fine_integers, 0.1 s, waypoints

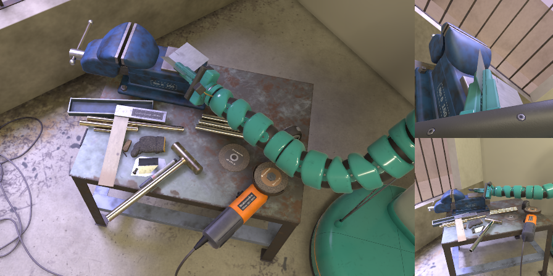R 391 -795 179, 18 -98 -1, -63 -12 77, 0. Camera 852 -100 1204, -33 -38 -87, -81 58 5
39138,-79528,17948,15668,-4081,6841,24

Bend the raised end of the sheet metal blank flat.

39164,-79517,18148,15668,-4039,6840,33
